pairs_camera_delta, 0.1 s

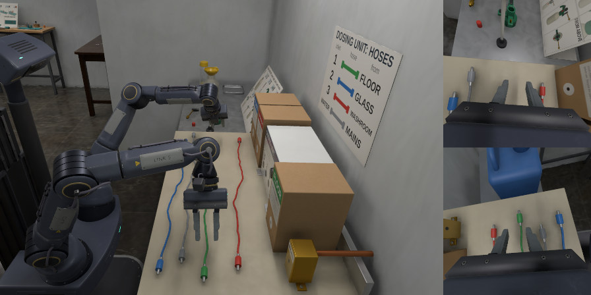R -38 230 788, 3 100 -1, -100 3 5, 37. L -17 -105 1374, 15 45 88, 99 -9 -12, 37. Base. Camera 1537, 4 -86 -50

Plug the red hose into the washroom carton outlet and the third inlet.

R: position x=+25 y=+5 z=+3 rotation rx=-8.8 ry=-4.4 rz=-0.2 | L: position x=+29 y=+6 z=-5 rotation rx=+8.6 ry=+1.4 rz=+5.1 | base forward=+0 left=+0 turn_left=+0.0
